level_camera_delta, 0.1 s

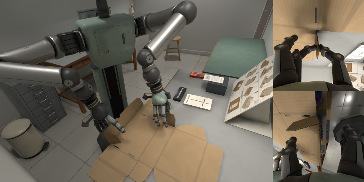R -171 554 483, 36 93 -9, -79 35 50, 126, tips 0 -75 145, 23 73 147, 0 74 147, -23 74 147. L 109 544 540, 30 94 -18, 52 -1 85, 0, tips 0 5 143, 23 -64 148, 0 -10 142, -23 -67 147. Base. Camera 1388, -5 58 81, 100 9 0

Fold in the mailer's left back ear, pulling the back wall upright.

R513501504515499513499t500500500i500500500m500500500r500500500 L501500500t500490494m500514493 B500500500
